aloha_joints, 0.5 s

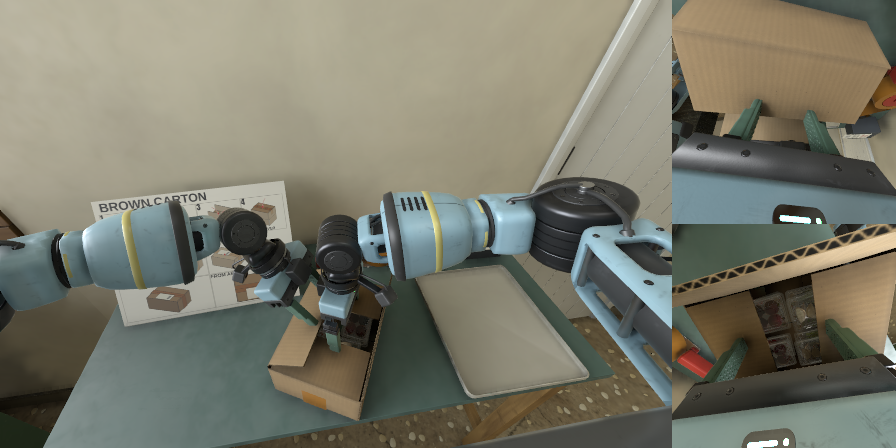R joints 96 22 -103 100 83 -80 17, 413 -76 112, -2 -6 -100, -88 47 -1, 110. L joints 94 24 -98 92 110 -54 -62, 426 -23 156, -18 -54 -82, 88 -47 11, 59. Torso joints 506. Base. Head -9 40. Camera 113 -12 620, 76 -11 -64, -15 -99 0
[1.641, 0.416, -1.719, 1.602, 1.928, -0.945, -1.085, 0.54, 1.670, 0.387, -1.792, 1.749, 1.452, -1.402, 0.299, 1.00, 0.506, 0.000, 0.000, 0.000, -0.149, 0.701]

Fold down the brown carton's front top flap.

[1.602, 0.383, -1.765, 1.575, 1.906, -0.883, -1.094, 0.54, 1.813, 0.544, -1.684, 1.951, 1.571, -1.445, 0.320, 0.54, 0.506, 0.000, 0.000, 0.000, -0.148, 0.701]
